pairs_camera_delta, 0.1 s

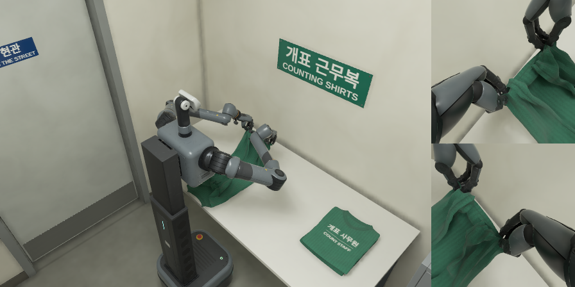R 327 -7 2223, 7 70 71, 48 -65 59, 0, tips 17 44 120, 25 59 124, 6 58 124, -13 55 121. L 209 -93 2328, 13 72 68, -92 34 -18, 0, tips 17 -44 121, 25 -58 124, 6 -57 124, -13 -53 121. Base. Camera 1668, -4 -75 -65

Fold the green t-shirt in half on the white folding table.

R: position x=-15 y=-9 z=-24 rotation rx=+1.7 ry=+0.4 rz=-1.2 thumb thumb_x=+4 thumb_y=+19 thumb_z=-9 index index_x=-1 index_y=-14 index_z=-6 middle middle_x=+0 middle_y=-7 middle_z=-3 ring ring_x=+0 ring_y=+1 ring_z=+0 | L: position x=-15 y=-8 z=-24 rotation rx=+0.4 ry=+1.4 rz=-1.0 thumb thumb_x=+3 thumb_y=-20 thumb_z=-10 index index_x=-1 index_y=+17 index_z=-7 middle middle_x=+0 middle_y=+7 middle_z=-3 ring ring_x=+0 ring_y=+0 ring_z=+0 | base forward=+0 left=+0 turn_left=+0.0
